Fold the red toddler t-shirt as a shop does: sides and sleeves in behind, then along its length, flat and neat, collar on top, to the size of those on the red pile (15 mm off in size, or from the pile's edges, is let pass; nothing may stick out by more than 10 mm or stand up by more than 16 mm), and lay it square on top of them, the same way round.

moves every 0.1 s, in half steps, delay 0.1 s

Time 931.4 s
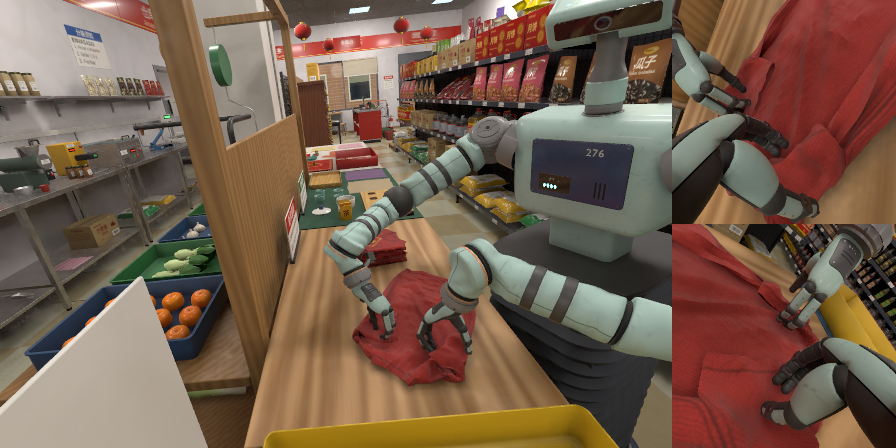C521 R511620391501600499557499418019t513523604i518555605m503555605e537571468 L544618371522595479580470449059t513496605i518425605m503425605e610576323

Ri499501501 L512498492
L512498492
Rm500502501 L512498492
L512496492e511506498
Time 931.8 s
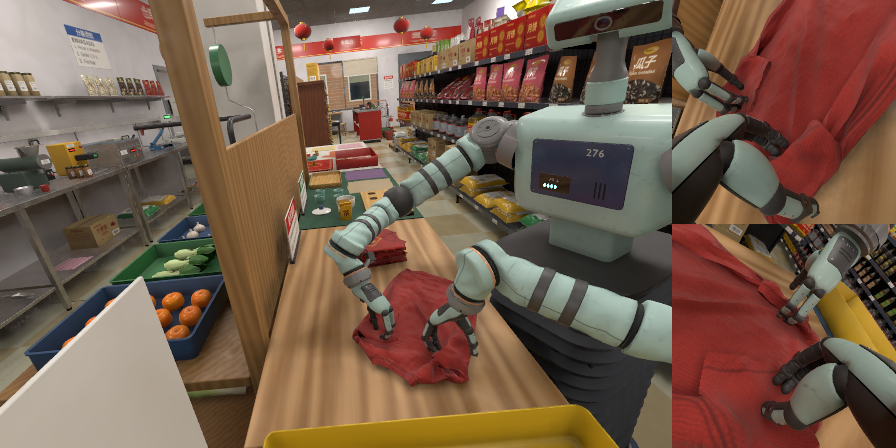C521 R511620391501600499557499418019t513523604i517555606m503555605e537571468 L546618370522595479580470449059t513496605i518424605m503425605e612576321

Ri500502500 L512496492e511506498
L512498492e508502494
Ri501502500 L512498494e506502493
Rm500502501 L509496496
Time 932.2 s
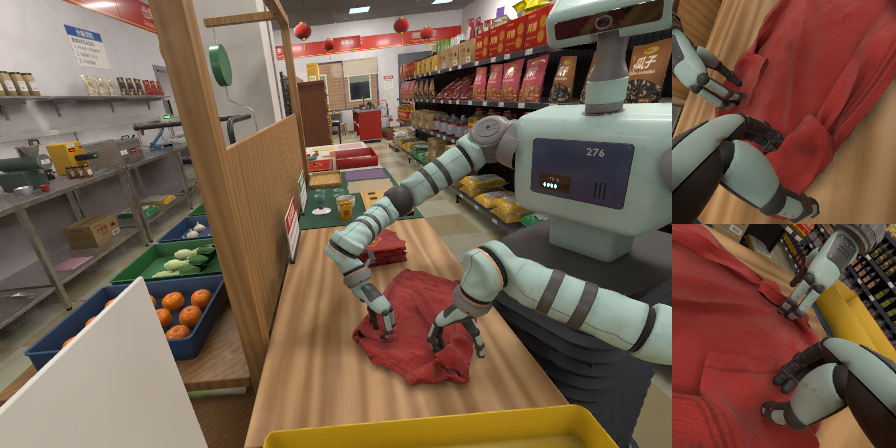C521 R511620391501600499557499418019t513523604i517555605m503555605e537571468 L549617368522595478580470449059t513496605i518424605m503424605e614577320

L507496495
hold
Rm500503501
hold
